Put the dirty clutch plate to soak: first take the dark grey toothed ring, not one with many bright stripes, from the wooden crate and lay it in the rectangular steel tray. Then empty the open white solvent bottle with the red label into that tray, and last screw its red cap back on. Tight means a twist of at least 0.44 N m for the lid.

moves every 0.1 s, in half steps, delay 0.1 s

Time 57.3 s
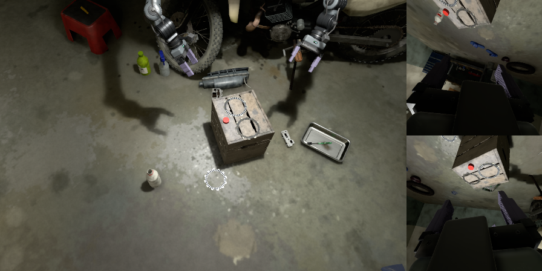C564 R485753465552579468516528595094e452656549 L609752467456566439589522460094e649638543

hold
B501503499
B503510497
B506521494
B510531491
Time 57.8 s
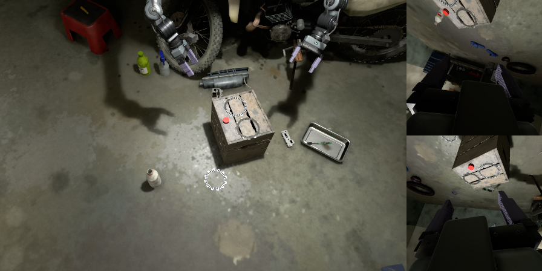C564 R489753464551579467517528594094e456656548 L613753464455566440588523459094e653638541

B513541489
B515548487
B517554484
B518559483
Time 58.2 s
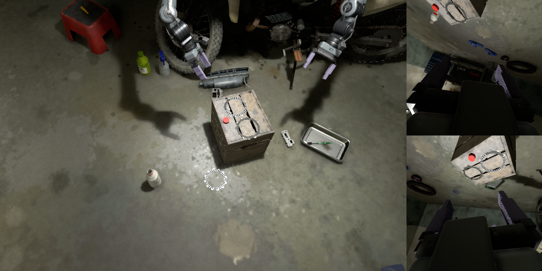C564 R505753458550579465521528594094e476656543 L628752453453566442587522455094e672638528

B519562482
B520563482
B520562482
B519560483
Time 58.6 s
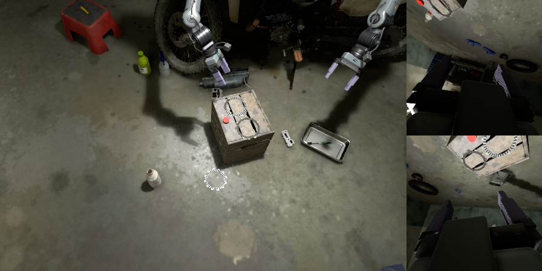C564 R527753449548579462526528592094e503656536 L650752437450566444584522451094e698638509

B518555484
B516550486
B513543488
B511535490
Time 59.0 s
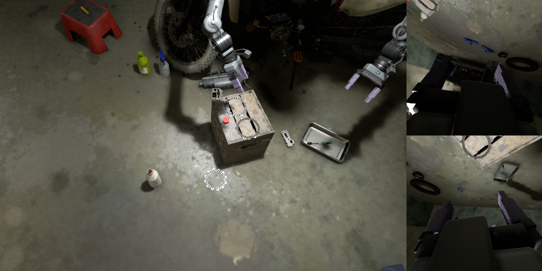C564 R545753440547579460530528591094e524656528 L668752423447566447582522447094e718638493

B508525492
B505515495
hold
hold
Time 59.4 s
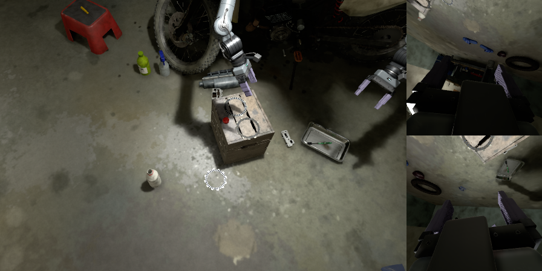C564 R551753437546579459532528591094e531656525 L673752418446566447581522445094e725638487

hold
hold
hold
hold
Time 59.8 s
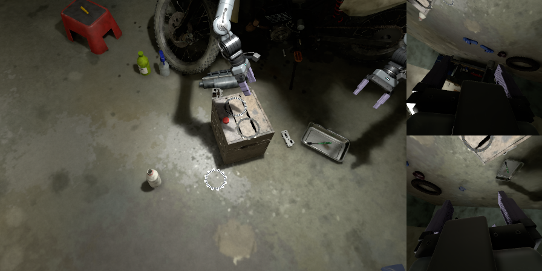C564 R550753437546579460532528591094e531656526 L672752418446566447581522446094e724638488

Le506494484
Le511490469
Le509488463
Le507490463
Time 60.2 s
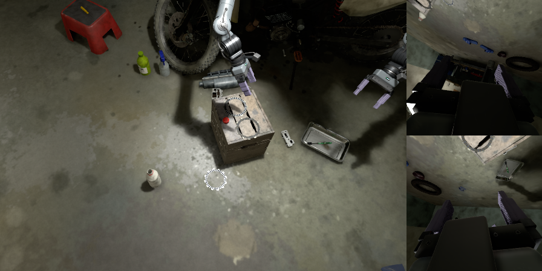C564 R550753437546579460532528591094e531655525 L672752418446566447581522446094e726636482

L498500500e506492466
Le504492466
Le502492465
Le500494465
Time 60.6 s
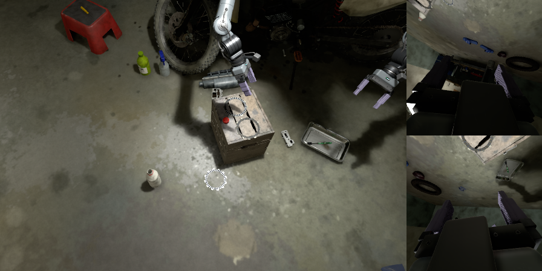C564 R550753437546579460532528591094e531656525 L672752418446566447581522446094e727634474

Le498494466
Le496494466
Le494496466
Le492496467
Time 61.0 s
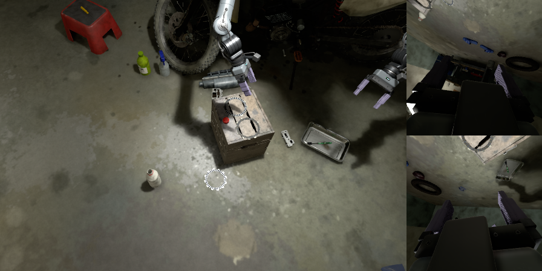C564 R550753437546579460532528591094e531656526 L672752418446566447581522446094e726633467

Le490496467
Le488498468
Le486498468
Le484498469
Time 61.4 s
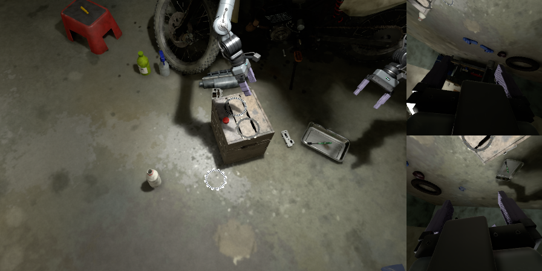C564 R550753437546579460532528591094e531656525 L672752418446566447581522446094e724633460

Le484500469
Le482500467
R498498500500498502500 L496498501502498500460e485498471
R494492499501496506500 L486494501506494499460e497490478
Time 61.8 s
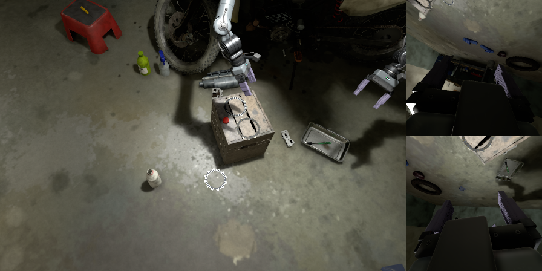C564 R550753437545580460530528591094e531656526 L671752418447567447582523447094e721632453

R487482497501492512500 L472490505509488496460
R478472495503486520500 L454484507517480492500
R471462493502480526500 L437476511524472490500
R465452490504474532500 L421468513528466487460
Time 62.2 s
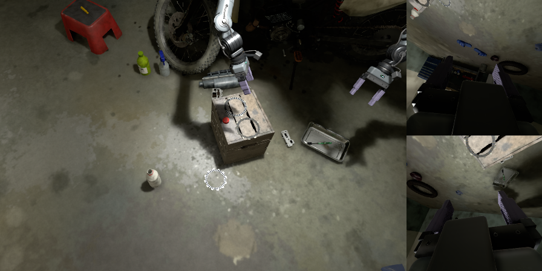C564 R545746436536587466514531594094e527654528 L660748420461577450591524466063e722628449

R458448490505472536500 L415464515532462486466
R458446490505472538500 L412464517534460486500
R460446489505472538500 L412464519534462488500
R462446487505472536500 L414464519533462492500
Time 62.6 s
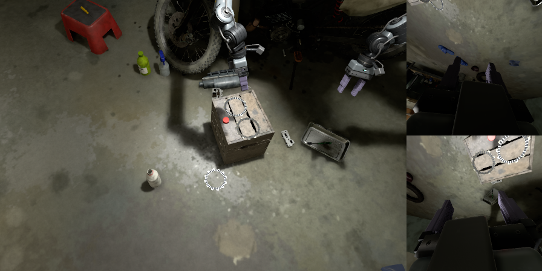C564 R537736434518595474488528595094e520652527 L643741424480590460598520495043e719628444

R462446487505474536500 L414464517532462494500
R460444487503472536500 L410462518533462498500
R458444488501472537500e459482483 L408462520535460502500e430556515
R458444488498472535500e452476489 L409464522536460506500
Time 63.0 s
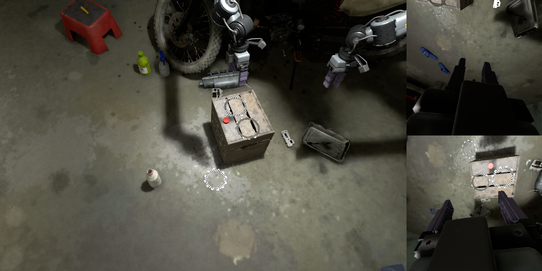C564 R527722430494597477459519589094e512649524 L621731428489598482593516532036e707637445

R459442483492474533500e441466496 L407462523537460507500
R460440481485474532500e422450502 L405462525537460507500
R460440479481472531500 L403462526535460510500
R462440478479472532500 L401460524534460512500
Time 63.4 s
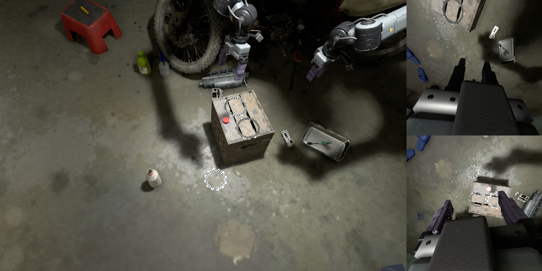C564 R518708426476590462437515576094e495638523 L600722432483599503578511562036e687647448

R466438479478472530500 L402458520530462515500
R466438479478470528500 L401458516528462520500
R464438480476470528500 L399458516525460525500
R462438480477472530500 L398456519525460527500
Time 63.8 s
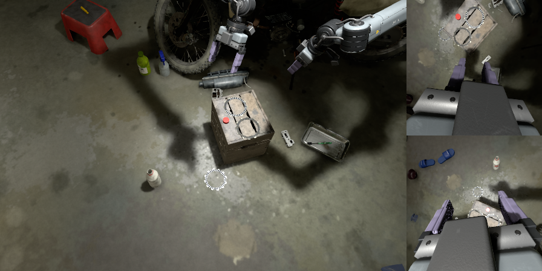C564 R510695421469575442419511557094e479620520 L577712435464592515554507584036e673650450

R465438482478474530500 L403456517523462525500
R469444483480476528500 L415462513520466522500
R476454485483480523500 L428468507517472519500
R483468490487488515500e492486500 L450478506512480514500
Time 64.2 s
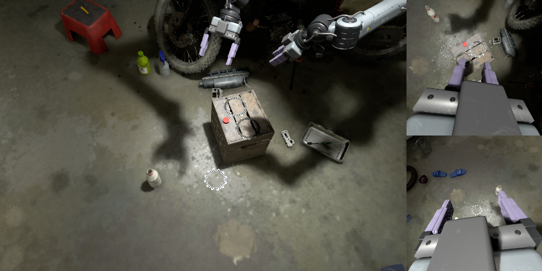C564 R504683418467560427409502542094e474612520 L560705438447583517532501595036e666652456

R490480492492492510500 L470484503506488509500
R497490495 L488492501
L498498500500498502500
hold
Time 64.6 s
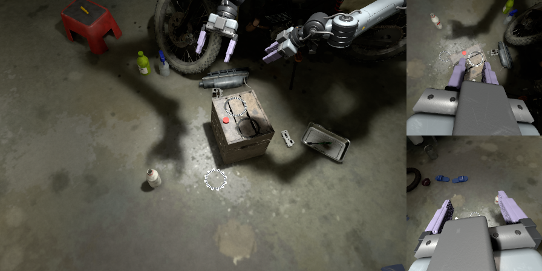C564 R503681417467558425408500540094e473611520 L557703438444581517528500596036e665653457

hold
hold
hold
R500502500 L500502500
R500508500e500508500 L500508500e499506502
